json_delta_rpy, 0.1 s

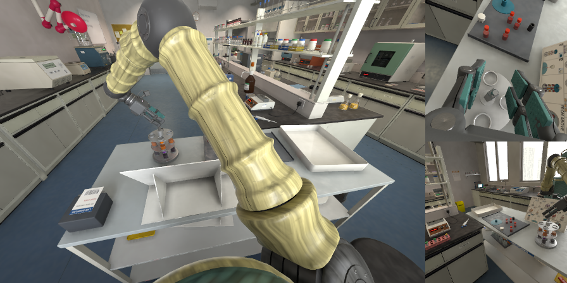R 842 -239 254, -26 -61 -75, -92 39 0, 44. Base. Head -37 36. Camera 120 -53 608, 65 -49 -59, -60 -80 0

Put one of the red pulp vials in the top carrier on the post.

{"arm": {"position": {"x": -8.2, "y": -15.0, "z": 3.7}, "rotation": {"roll": 1.6, "pitch": -0.8, "yaw": 0.5}}}
